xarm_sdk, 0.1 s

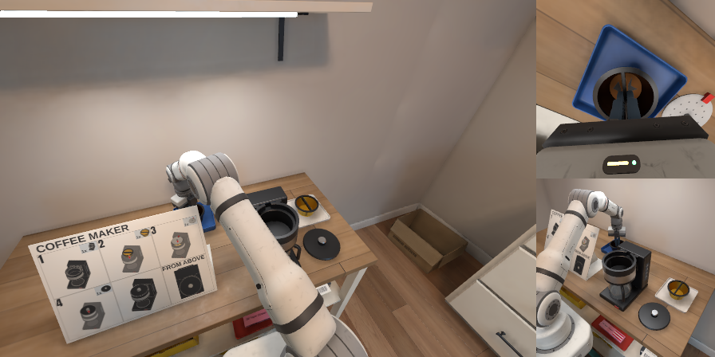R 699 252 52, 0 0 -100, 62 -79 0, 5. Base. Camera 6 124 731, 75 -24 -62, -30 -95 0
arm.set_servo_cartesian([699.0, 252.1, 52.4, -179.8, -0.1, 38.0])
arm.set_gripper_position(38)
base.move(0.0, 0.0, 0.0)

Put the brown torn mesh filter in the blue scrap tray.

arm.set_servo_cartesian([699.1, 252.0, 52.0, -179.8, -0.1, 38.0])
arm.set_gripper_position(146)
base.move(-0.2, 0.0, 0.0)
